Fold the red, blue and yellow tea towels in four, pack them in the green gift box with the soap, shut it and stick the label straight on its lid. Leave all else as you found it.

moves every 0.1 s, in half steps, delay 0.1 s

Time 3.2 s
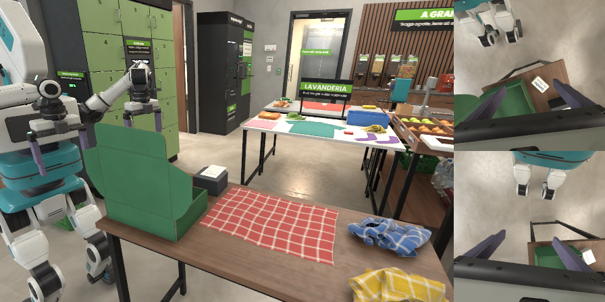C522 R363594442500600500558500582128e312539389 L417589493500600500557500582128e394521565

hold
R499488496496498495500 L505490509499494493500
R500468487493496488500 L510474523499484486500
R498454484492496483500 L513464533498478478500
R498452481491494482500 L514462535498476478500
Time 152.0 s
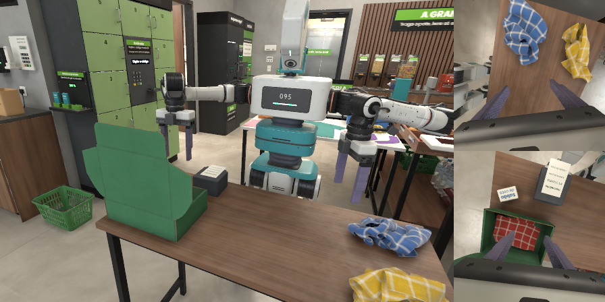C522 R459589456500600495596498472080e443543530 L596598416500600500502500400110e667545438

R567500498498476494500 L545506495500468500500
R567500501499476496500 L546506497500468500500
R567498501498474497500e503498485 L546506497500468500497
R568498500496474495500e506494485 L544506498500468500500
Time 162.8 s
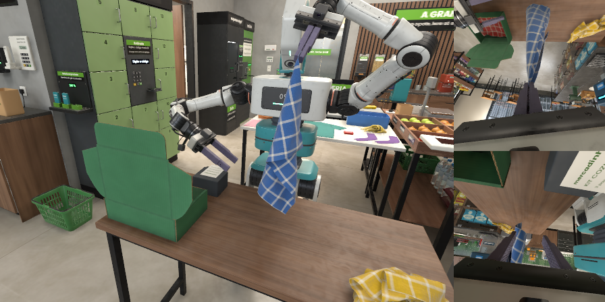C522 R508597460578553466540500592071e442564557 L549502429455567441588526461002e640495445

hold
hold
hold
hold
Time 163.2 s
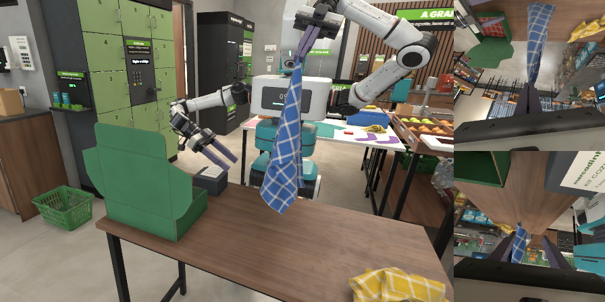C522 R508597460578553466540500592071e442564557 L549502429454567441588526461002e640495445

hold
hold
hold
hold
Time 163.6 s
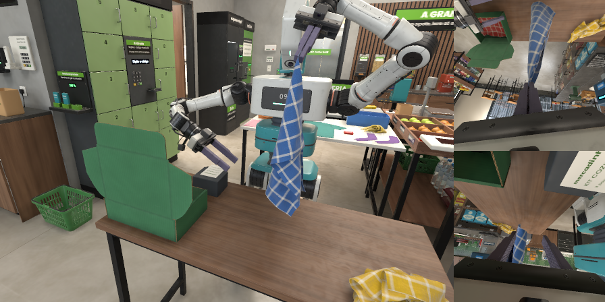C522 R508597460578553466540500592071e442564557 L549502429454567441588526461002e640495445

hold
hold
hold
hold
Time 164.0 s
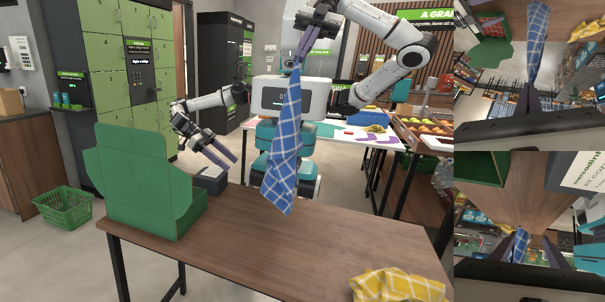C522 R508597460578553466540500592071e442564557 L549502429454567441588526461002e640495445

hold
hold
hold
hold
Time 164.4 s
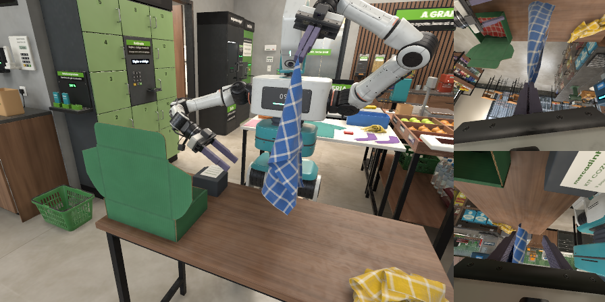C522 R508597460578553466540500592071e442564557 L549502429454567441588526461002e640495445

hold
hold
hold
hold
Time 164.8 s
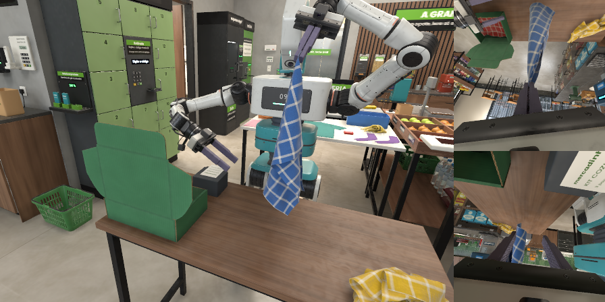C522 R508597460578553466540500592071e442564557 L549502429454567441588526461002e640495445

hold
hold
hold
hold
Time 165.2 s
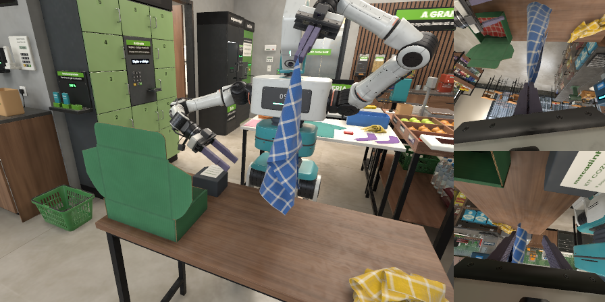C522 R508597460578553466540500592071e442564557 L549502429454567441588526461002e640495445

hold
hold
hold
hold
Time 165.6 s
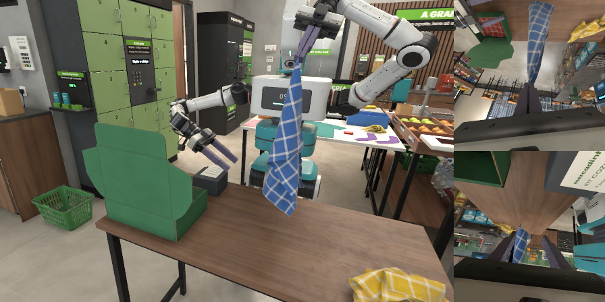C522 R508597460578553466540500592071e442564557 L549502429454567441588526461002e640495445

hold
hold
hold
hold
